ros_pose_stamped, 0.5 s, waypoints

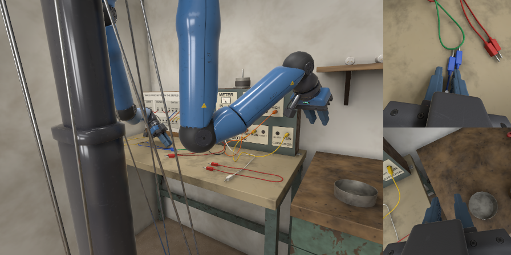R 415 -417 231, 64 -20 -74, -29 -96 0, 27. L 468 308 32, 7 -66 -75, -100 -10 0, 19. Base. Camera -365 -493 373, 78 59 -22, 60 -80 -5
right_pose: {position: {x: 0.4149, y: -0.4166, z: 0.2312}, orientation: {x: 0.922, y: -0.139, z: 0.357, w: 0.054}}
right_gripper: {position: 0.0267}
left_pose: {position: {x: 0.4679, y: 0.3081, z: 0.0317}, orientation: {x: 0.693, y: -0.627, z: 0.264, w: 0.239}}
left_gripper: {position: 0.0187}
base: {forward: 0.0000, left: 0.0000, turn_left: 0.000}

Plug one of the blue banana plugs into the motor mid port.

right_pose: {position: {x: 0.4142, y: -0.4172, z: 0.2313}, orientation: {x: 0.922, y: -0.139, z: 0.357, w: 0.054}}
left_pose: {position: {x: 0.4676, y: 0.3082, z: 0.0194}, orientation: {x: 0.689, y: -0.631, z: 0.264, w: 0.239}}
left_gripper: {position: 0.0317}
base: {forward: -0.0002, left: -0.0001, turn_left: 0.000}
